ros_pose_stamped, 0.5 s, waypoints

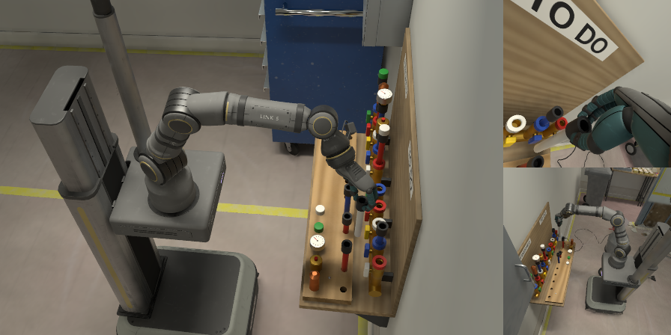R 579 -135 314, 5 -4 -100, 75 -66 7, 19, tips 13 23 104, 20 55 105, 6 55 106. Base. Camera 516 -925 1348, -15 64 -76, 99 15 -7
pose: {position: {x: 0.5791, y: -0.1350, z: 0.3141}, orientation: {x: 0.912, y: 0.409, z: 0.016, w: 0.030}}
gripper: {position: 0.0190}
thumb: {thumb_x: 0.0131, thumb_y: 0.0233, thumb_z: 0.1044}
index: {index_x: 0.0204, index_y: 0.0553, index_z: 0.1054}
middle: {middle_x: 0.0056, middle_y: 0.0546, middle_z: 0.1056}
base: {forward: 0.0000, left: 0.0000, turn_left: 0.000}

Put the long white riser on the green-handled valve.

pose: {position: {x: 0.6272, y: 0.0057, z: 0.3347}, orientation: {x: 0.912, y: 0.409, z: 0.015, w: 0.034}}
gripper: {position: 0.0043}
thumb: {thumb_x: 0.0138, thumb_y: 0.0367, thumb_z: 0.1003}
index: {index_x: 0.0191, index_y: 0.0486, index_z: 0.1035}
middle: {middle_x: 0.0053, middle_y: 0.0471, middle_z: 0.1031}
base: {forward: 0.0001, left: -0.0002, turn_left: 0.000}
